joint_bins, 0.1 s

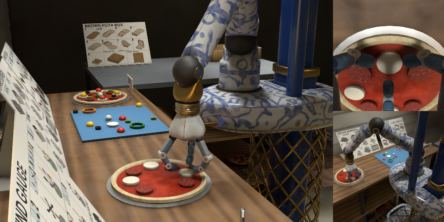R joints -66 49 -25 97 28 41 -32, 392 363 27, 0 -1 -100, 52 85 -1, 45, tips 0 -30 132, 26 16 132, -27 15 132. Torso joints 522. Base. Camera 743 1281 459, -30 -91 -27, -95 31 -1

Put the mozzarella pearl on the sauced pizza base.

130 119 126 135 125 129 124 72 128 128 128 127 127 127 129 127 127 128 128 128 128
